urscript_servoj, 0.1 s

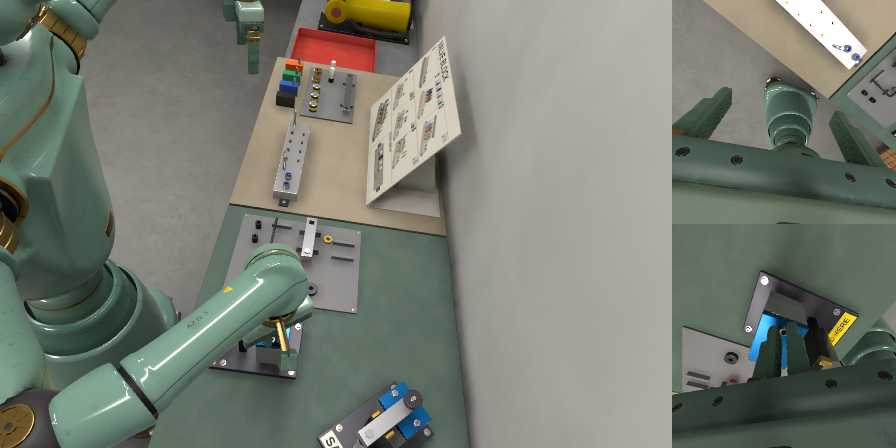R joints 105 66 -93 104 -118 107 73, 481 -342 969, 1 7 -100, -93 -37 -3, 8. L joints 137 47 -103 100 161 -124 106, 466 240 1146, 0 0 -100, 17 -98 0, 110. Torso joints 277. Base. Camera 446 -652 1653, 21 61 -76, 98 -16 13
servoj([1.8412, 1.1461, -1.6272, 1.8195, -2.0644, 1.8679, 1.2655]) # right
rq_move(237) # right
servoj([2.3876, 0.8119, -1.7947, 1.7402, 2.8029, -2.1682, 1.8519]) # left
rq_move(0) # left
set_torso([0.277])
set_base([0.000, 0.000, 0.0000])

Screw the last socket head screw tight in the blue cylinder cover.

servoj([1.8210, 1.1446, -1.6085, 1.8181, -2.0824, 1.8761, 1.7782]) # right
rq_move(255) # right
servoj([2.3854, 0.8106, -1.7945, 1.7391, 2.8012, -2.1670, 1.8513]) # left
set_base([0.000, 0.000, -0.0006])
